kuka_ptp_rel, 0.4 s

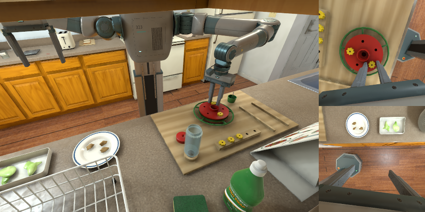R joints 19 104 5 125 -65 101 -145, 353 -489 316, 0 0 -100, 0 -100 0, 128. L joints 87 54 -97 125 83 -84 13, 487 262 62, 0 0 -100, -85 -53 0, 33. Torso joints 781. Base. Camera 1059 -147 519, -79 16 -59, 22 98 -3

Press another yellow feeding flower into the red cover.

R: PTP_REL {A1 -0.34, A2 0.12, A3 0.18, A4 -0.06, A5 0.01, A6 -0.16, A7 -0.05}
L: PTP_REL {A1 1.97, A2 -1.51, A3 1.94, A4 -9.81, A5 3.70, A6 -1.77, A7 -8.60}
